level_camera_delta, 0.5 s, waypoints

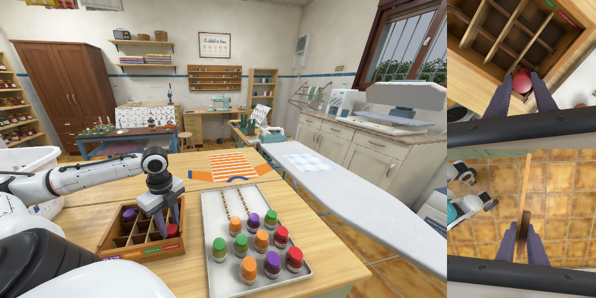R 402 247 -119, 0 100 0, 100 0 2, 19. L -181 450 348, 0 100 0, 56 0 83, 38. Base. Head 46 25. Camera 543, 0 42 91, 100 0 0

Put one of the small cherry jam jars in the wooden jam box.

R500500500500500500481 L500517500500500500462 B500500500 E499500
